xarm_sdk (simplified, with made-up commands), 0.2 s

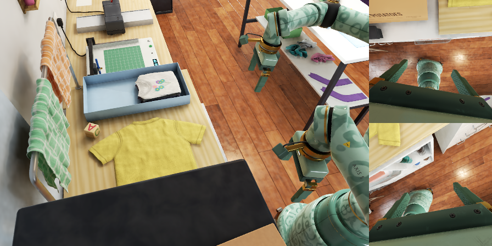R 475 -322 157, 15 3 -99, 5 -100 -2, 110. L 443 88 178, 8 0 -100, 0 -100 0, 110. Base. Camera 713 439 795, 1 -64 -76, -100 -3 1
right.set_servo_cartesian([475.4, -322.3, 156.6, -178.8, -8.5, 2.6])
right.set_gripper_position(850)
left.set_servo_cartesian([443.4, 88.5, 178.0, -179.8, -4.7, 0.0])
left.set_gripper_position(850)
base.move(0.0, 0.0, 0.0)

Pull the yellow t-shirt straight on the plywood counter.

right.set_servo_cartesian([488.8, -310.5, 171.6, -177.6, -17.5, 5.3])
left.set_servo_cartesian([458.9, 85.9, 183.4, -180.1, -10.2, 0.0])
